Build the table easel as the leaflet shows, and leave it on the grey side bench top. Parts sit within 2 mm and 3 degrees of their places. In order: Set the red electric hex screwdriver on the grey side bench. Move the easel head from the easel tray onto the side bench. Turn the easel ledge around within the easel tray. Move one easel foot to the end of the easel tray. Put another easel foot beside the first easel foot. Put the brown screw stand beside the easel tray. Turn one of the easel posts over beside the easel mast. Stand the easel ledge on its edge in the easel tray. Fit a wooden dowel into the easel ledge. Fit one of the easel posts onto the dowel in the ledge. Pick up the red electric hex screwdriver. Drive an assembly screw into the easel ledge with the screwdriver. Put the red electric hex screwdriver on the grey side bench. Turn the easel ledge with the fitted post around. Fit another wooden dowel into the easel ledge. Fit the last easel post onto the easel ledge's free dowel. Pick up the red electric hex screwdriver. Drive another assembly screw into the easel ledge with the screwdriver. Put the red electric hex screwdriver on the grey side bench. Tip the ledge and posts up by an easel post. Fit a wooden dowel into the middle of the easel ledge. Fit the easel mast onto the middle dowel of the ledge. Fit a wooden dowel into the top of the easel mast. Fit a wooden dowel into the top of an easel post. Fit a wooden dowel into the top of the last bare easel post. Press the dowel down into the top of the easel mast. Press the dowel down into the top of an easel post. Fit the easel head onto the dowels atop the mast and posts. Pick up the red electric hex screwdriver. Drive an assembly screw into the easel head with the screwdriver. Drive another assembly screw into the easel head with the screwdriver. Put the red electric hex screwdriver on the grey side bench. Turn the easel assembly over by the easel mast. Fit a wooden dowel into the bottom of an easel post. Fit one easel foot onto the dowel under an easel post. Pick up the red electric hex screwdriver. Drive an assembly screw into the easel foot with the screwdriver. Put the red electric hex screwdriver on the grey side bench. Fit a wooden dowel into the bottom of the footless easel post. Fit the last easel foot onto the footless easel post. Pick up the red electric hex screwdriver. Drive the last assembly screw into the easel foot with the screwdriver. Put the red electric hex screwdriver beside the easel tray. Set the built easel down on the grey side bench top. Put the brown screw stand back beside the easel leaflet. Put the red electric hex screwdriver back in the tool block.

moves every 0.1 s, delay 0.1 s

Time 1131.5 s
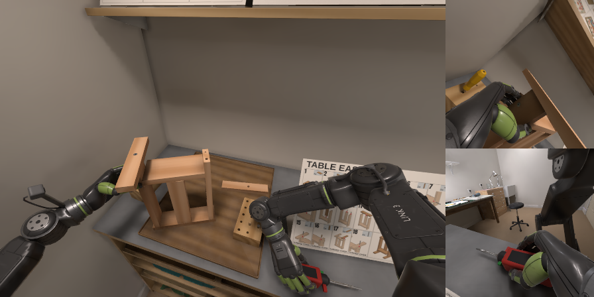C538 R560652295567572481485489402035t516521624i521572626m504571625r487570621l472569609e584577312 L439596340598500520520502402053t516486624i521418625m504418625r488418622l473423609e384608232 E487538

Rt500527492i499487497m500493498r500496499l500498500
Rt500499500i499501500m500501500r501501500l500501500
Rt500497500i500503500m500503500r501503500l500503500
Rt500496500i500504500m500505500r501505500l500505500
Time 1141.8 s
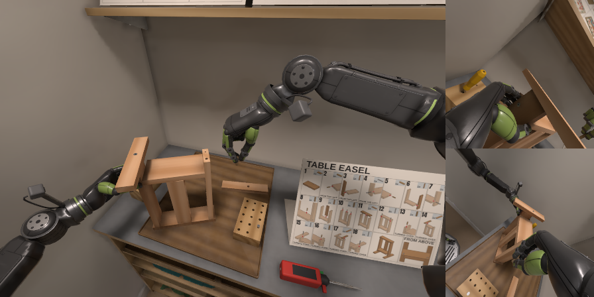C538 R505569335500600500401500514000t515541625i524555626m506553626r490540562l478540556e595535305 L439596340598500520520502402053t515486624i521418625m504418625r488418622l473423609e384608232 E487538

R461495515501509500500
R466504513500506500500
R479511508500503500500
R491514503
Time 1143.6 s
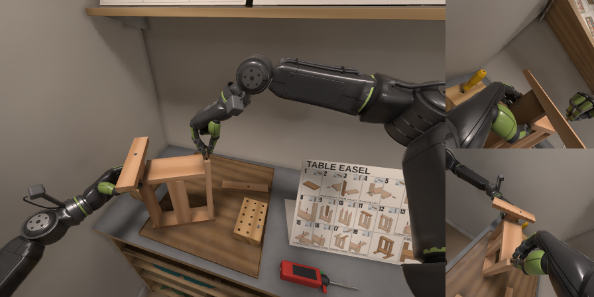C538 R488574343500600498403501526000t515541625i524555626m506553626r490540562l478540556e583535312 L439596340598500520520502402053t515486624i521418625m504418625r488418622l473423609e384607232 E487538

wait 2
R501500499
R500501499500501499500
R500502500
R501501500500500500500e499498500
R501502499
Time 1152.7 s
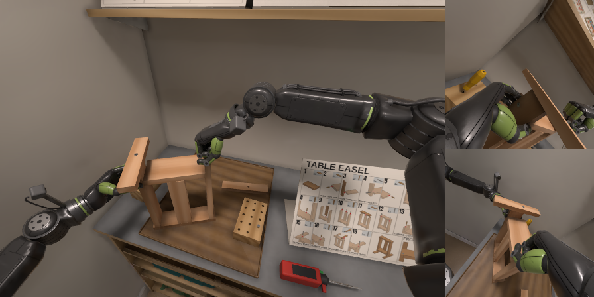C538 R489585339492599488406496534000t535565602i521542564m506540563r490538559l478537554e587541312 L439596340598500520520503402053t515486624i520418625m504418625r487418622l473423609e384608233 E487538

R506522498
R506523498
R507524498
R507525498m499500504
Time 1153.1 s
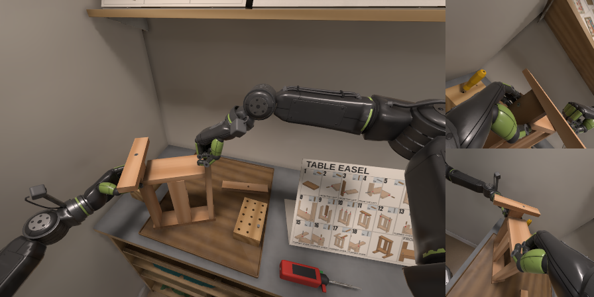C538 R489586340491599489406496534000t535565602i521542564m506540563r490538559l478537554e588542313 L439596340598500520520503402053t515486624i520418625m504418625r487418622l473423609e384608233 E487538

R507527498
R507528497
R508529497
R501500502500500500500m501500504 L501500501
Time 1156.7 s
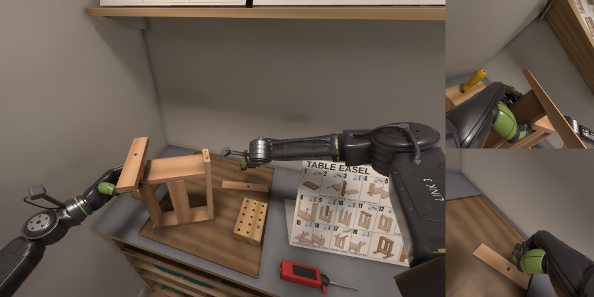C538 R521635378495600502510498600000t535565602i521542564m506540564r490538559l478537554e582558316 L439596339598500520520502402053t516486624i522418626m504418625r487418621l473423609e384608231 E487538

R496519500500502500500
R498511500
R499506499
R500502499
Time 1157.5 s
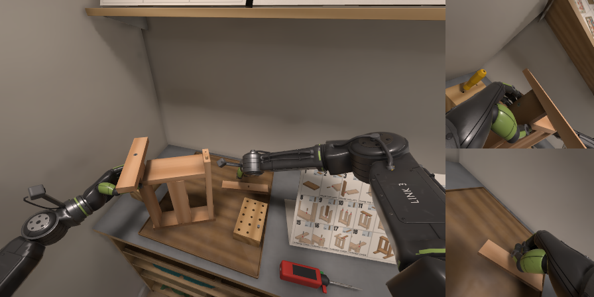C538 R519643378496600502512498599000t535565602i521542564m506540564r490538559l478537554e579561317 L439596339598500520520502402053t515486624i524418626m504418625r487418621l473423609e384608232 E487538

Rt499485513i500493525m500496512r500498505l501500502
Rt494462523i501514553m499513544r500500531l502496516
Rt487440519i502554556m499548557r498524557l499509543
Rt487445508i503562534m499559543r497560554l493544550 Li497530493m500518496r501508499
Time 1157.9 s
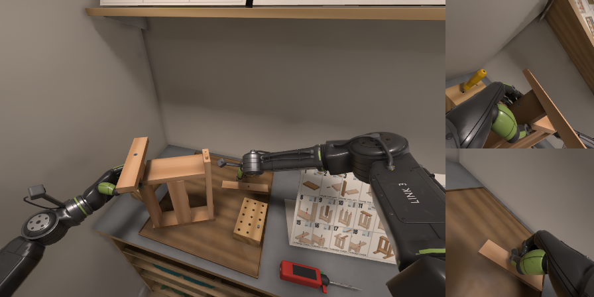C538 R519643378496600502512498599000t532538622i521543608m505543597r490534581l479533566e579561317 L439596339598500520520502402053t515486624i524418626m504418625r487418621l473423609e384608232 E487538

Rt487464498i499543505m499550515r498567527l492566529
Rt491482495i498518496l495555503
Ri499510497m500512499r500516498l499527493
Rr500506499
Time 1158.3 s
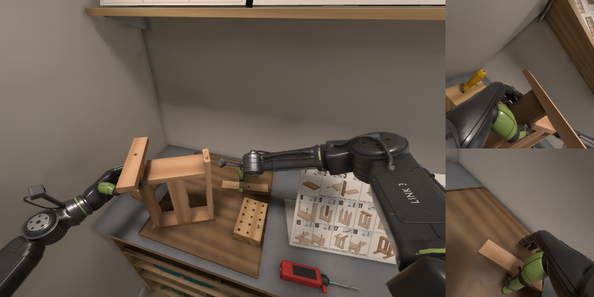C538 R519643378496600502512498599096t516491624i521600626m504603626r488603622l471599605e579561317 L439596339598500520520502402053t515486624i522418626m504418625r487418621l473423609e384608232 E487538

Rt499498500l501503498
hold
hold
hold
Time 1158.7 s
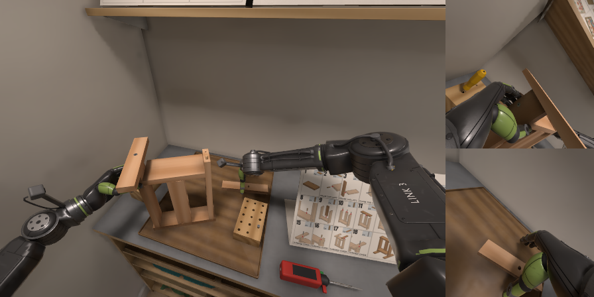C538 R519643378496600502512498599096t515487623i521605624m504606625r488607622l473602603e579561317 L439596339598500520520502402053t515486624i522418626m504418625r487418621l473423609e384608232 E487538

R500500500t500511502i500495501m500494500r500494500l500495503
R500502500t500517502i500488501m500488500r500488500l500489505
R500503500t500515501i500489501m500488500r500488500l500489505
R501502500t500510500i500492499m500488500r500488500l500488502
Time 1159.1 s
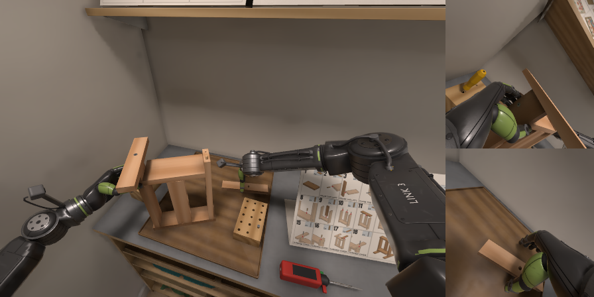C538 R519644378496600502512498599076t515503625i521593626m504595625r488596622l473591609e578562317 L439596339598500520520502402053t515486624i522418626m504418625r487418621l473423609e384608232 E487538

R501502500t500509499i500492499m500488500r500488500l499495501
R501502500501501500500t500504500i500490500m500488500r500488500l499496500
R500502500t500505500i500491500m500495500r500495500l500498500
R500502500t500504500i500495500m500496500r500496500
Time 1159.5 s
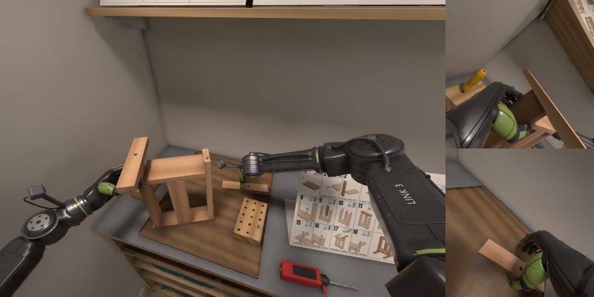C538 R519646379496600503512498599057t515510625i521582626m504582625r488582622l472583610e578563317 L439596339598500520520502402053t515486624i522418626m504418625r487418621l473423609e384608232 E487538

R501502500t500503500i500499500m500498500r500498500
R501503500t501516498i500493499m500494499
R500503500t500507499i500496499m500498499
R500502500t500497500i500501500m500501500
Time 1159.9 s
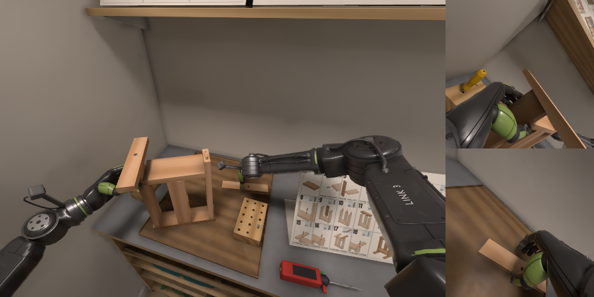C538 R519647379496600503512498599039t515522623i521576625m504577625r488580622l473583609e577564317 L439596339598500520520502402053t515486624i522418626m504418625r487418621l473423609e384608232 E487538

R501502500
R501502500
R500502500
R500502500
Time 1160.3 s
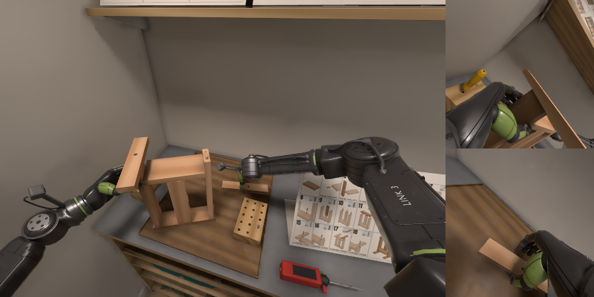C538 R519648379496600503512498599050t515514624i521580625m504580625r488580622l473583609e577564318 L439596339598500520520502402053t515486624i522418626m504418625r487418621l473423609e384608232 E487538

R500502499
R500503499
R501504499
R501505500
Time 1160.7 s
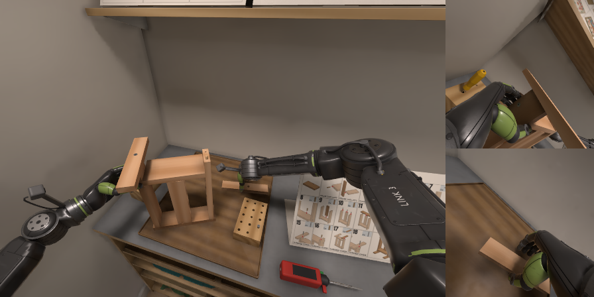C538 R519650379496600503512498599050t515514624i521580625m504580625r488580622l473583609e576566318 L439596339598500520520502402053t515486624i522418626m504418625r487418621l473423609e384608232 E487538

R501509500 Lr502508499
R501512499
R501510499
R501505499
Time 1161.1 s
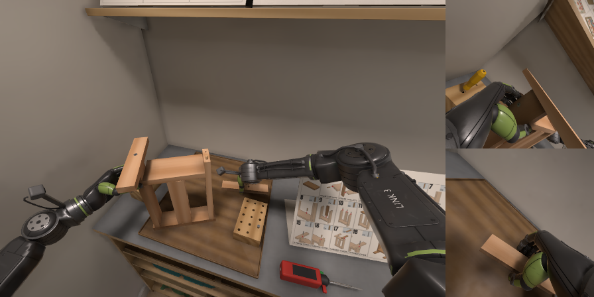C538 R519655380496600503512498599051t515514624i521580625m504580625r488580622l473583609e575569318 L439596339598500520520502402053t515486624i522418626m504418625r488418621l473423609e384608232 E487538

R501502499
Rt500505500i500495500m500495500r500495500l500496500e497499501
hold
Ri500495500m500495500r500495500l500496500
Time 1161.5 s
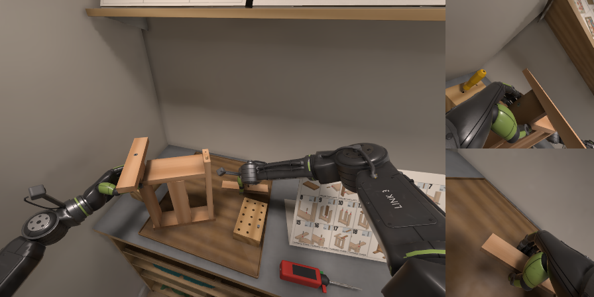C538 R519655380495600503512498599046t514514624i521576625m504576625r488577622l473579609e574568318 L439596340598500520520502402053t515486624i522418626m504418625r488418621l473423609e384608232 E487538

R501502500t501505500i500495500m500495500r500495500l500496500
Ri500495500m500495500r500495500l500496500
R501502500501500499500i500495500m500495500r500495500l500496500
R501502499t501501500i500495500m500495500r500495500l500496500
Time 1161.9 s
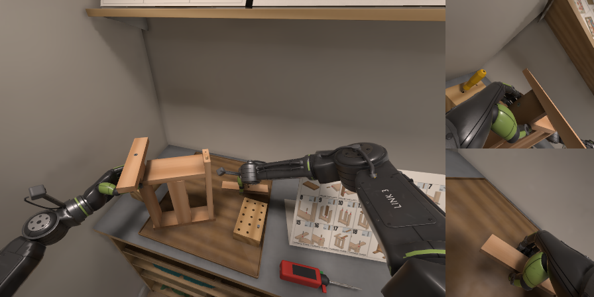C538 R519655380496600503512498599041t514514624i521570625m504570625r488571622l473575609e574568318 L439596340598500520520502402053t515486624i522418626m504418625r488418621l473423609e384608232 E487538

Ri500495500m500495500r500495500l500496500
Ri500495500m500495500r500495500l500496500
Ri500494500m499500500r500495500l500495500
Rt501511499i500496499m500499499r500499500l500492500
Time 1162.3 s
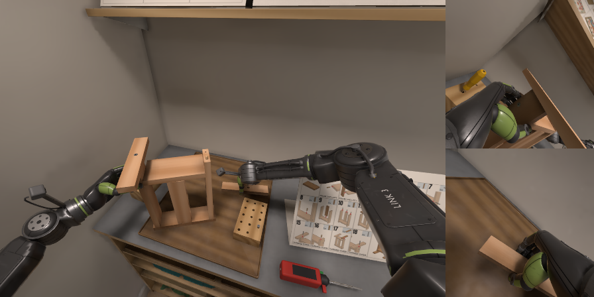C538 R519655380496600503512498599037t515513624i521565626m504566626r488565622l472569609e574568318 L439596340598500520520502402053t515486624i522418626m504418625r488418621l473423609e384608232 E487538

Rt502528494i500489496m500495497r500497499
Rt504543487i499482493m501490496r500494498
Rt505544485i499480492m500490496
Rt504544484i499477491m500488496l500498500
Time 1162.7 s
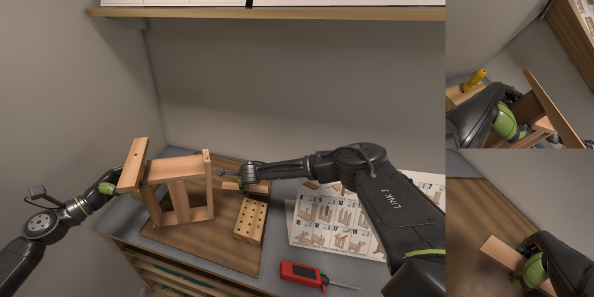C538 R519655380496600503512498599034t515516624i521565625m504566624r487565622l472563609e574568318 L439596340598500520520502402053t515486624i522418626m504418625r488418621l473423609e384608232 E487538

Lt504448480i498531493
Rt504544485r501493498
Rm501488496l501498499
hold
R501500499
R501492499
R501482499
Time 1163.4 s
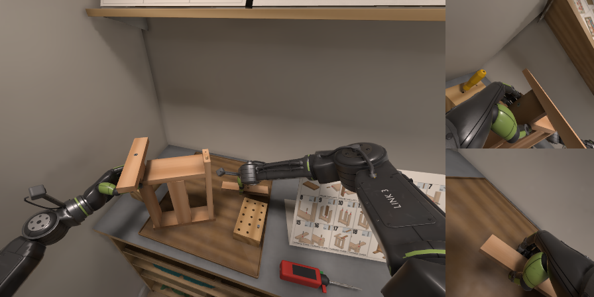C538 R519655380496600503512498599033t516517624i521565625m504565625r487565622l473560609e575568318 L439596340598500520520503402053t515486624i521418626m504418625r488418621l473423609e384608232 E487538

R503473500
R506469499500499500500t501544484
R509463498500497500500e516478496
R512457498500496500500e521474493
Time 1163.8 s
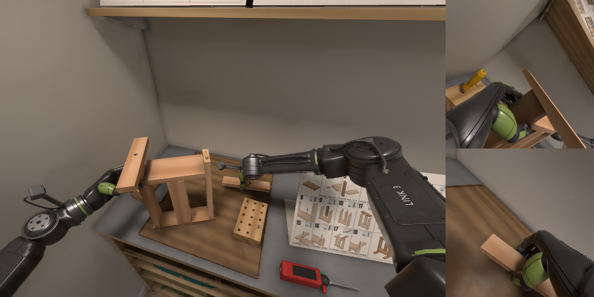C538 R520643379496600503511497599033t516517624i521565625m504565625r487564622l473560609e580560316 L439596339598500520520503402053t515486624i521418626m504418625r488418621l473423609e384608231 E487538

R514451497500494500500e524471489
R514447497500493501500e524471487
R513447493500490500500e524474485
R509445491500486500500e525475482
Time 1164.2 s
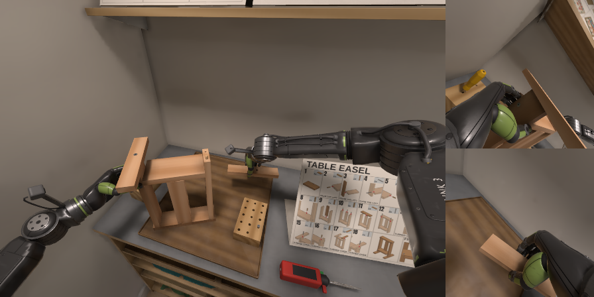C538 R526622378495600503501497600033t516517624i521565625m504565625r487565622l473560609e591548310 L439596339598500520520503402053t515486624i521418626m504418625r488418621l473423609e384608231 E487538

R505448489500484500500e521479483
R503450488500482500500e518483484
R501452487500481500500e515485485
R500456486500482500500
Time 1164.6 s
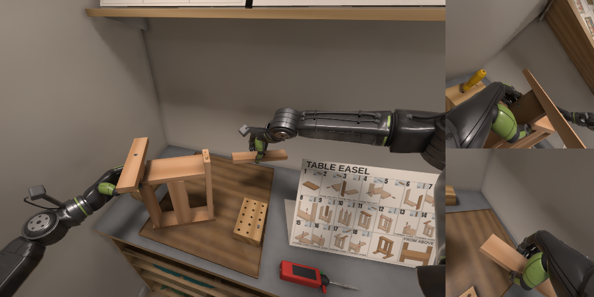C538 R528600373495600503476496597033t516517624i521565625m504565625r487565622l473560609e600540303 L439596340598500520520503402053t515486624i521418626m504418625r488418621l473423609e384608232 E487538

R497460486500482500500t500544484
R494464486500481499500
R491469486500481499500
R487473484500481500500
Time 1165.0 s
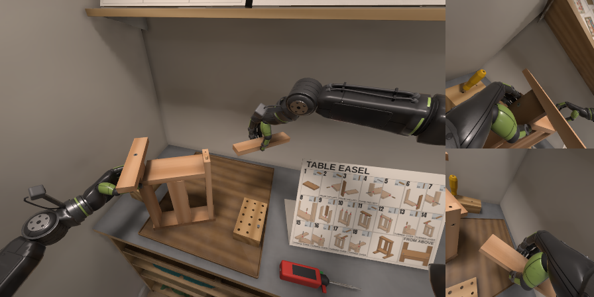C538 R526583367495600502450496586033t515517624i521565625m504565625r487565622l473560609e603537299 L439596340598500520520503402053t515486624i521418626m504418625r488418621l473423609e384608232 E487538

R484477484500481500500
R482479484500481500500
R480482483500481500500e492494505
R480484483500481500500e491493505
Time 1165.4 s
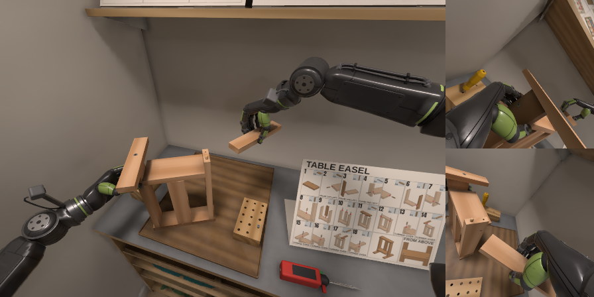C538 R519574360495600500427496568033t515517624i521565625m504565625r487565622l473560609e601535301 L439596340598500520520503402053t515486624i521418626m504418625r488418621l473423609e384608232 E487538

R479484483500481500500
R479486483500482500500
R478488484500482500500
R478490485500481500500
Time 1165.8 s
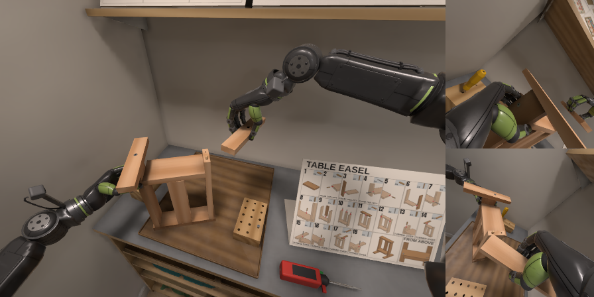C538 R509568353495600499411496545033t515517624i521565625m504565625r487565622l473560609e596533304 L439596340598500520520503402053t515486624i521418626m504418625r488418621l473423609e384608232 E487538

R478493487500481500500
R477496488500481500500
R476499488500481500500
R476502489501481500500
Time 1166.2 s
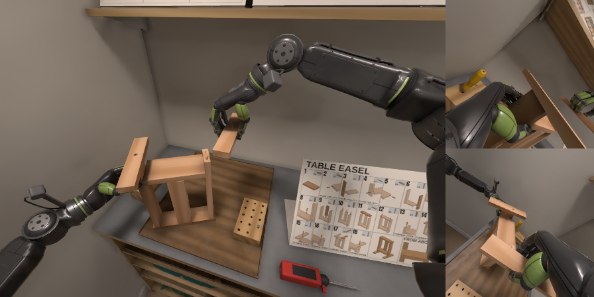C538 R499566347496600498402496517033t515517624i521565625m504565625r487565622l473560609e587535310 L439596340598500520520503402053t515486624i521418626m504418625r488418621l473423609e384608232 E487538

R475504490501481500500e474502513 Lt505448479m501518496r499508499
R476506491500483500500
R483510494500487500500
R491513496500492500500
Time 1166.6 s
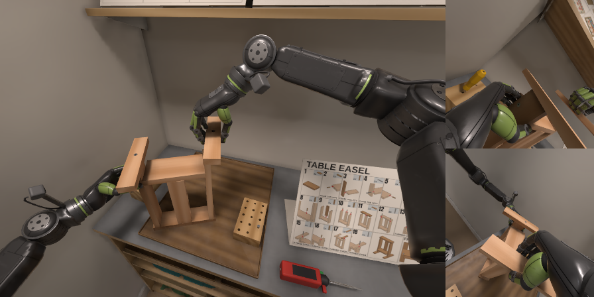C538 R488568344497600497401497490033t515517624i521565625m504565625r487565622l473560609e578536315 L439596340598500520520503402053t515486624i521418626m504418625r487418621l473423609e384608232 E487538

R497511497
R500507498
R501503499
hold
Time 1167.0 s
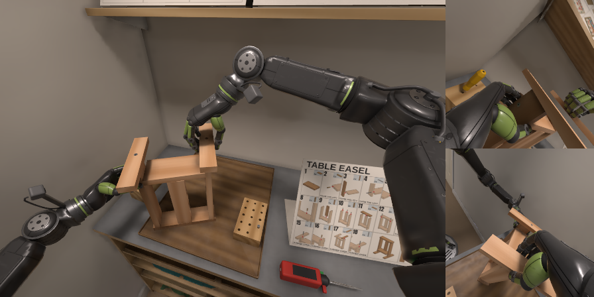C538 R487573343497600497401497485033t515517624i521565625m504565625r487565622l473560609e577539316 L439596339598500520520503402053t515486624i521418626m504418625r487418621l473423609e384608232 E487538

Rt500543484r501492497
hold
hold
R500503499500497499500
R499507499500495499500
